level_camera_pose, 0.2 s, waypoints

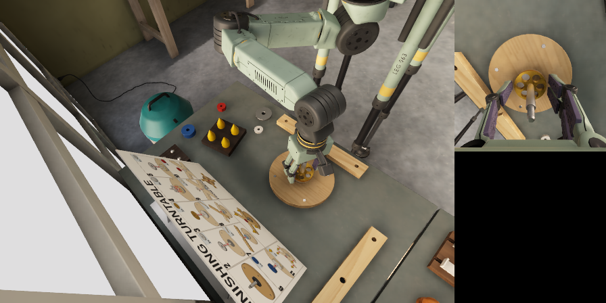R 122 606 309, 0 100 0, -96 0 -29, 66. Base. Camera 661, -12 84 53, 99 14 0
R530651327500600500404500471066 B500500500

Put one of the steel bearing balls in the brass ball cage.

R530651327500600500404499471069
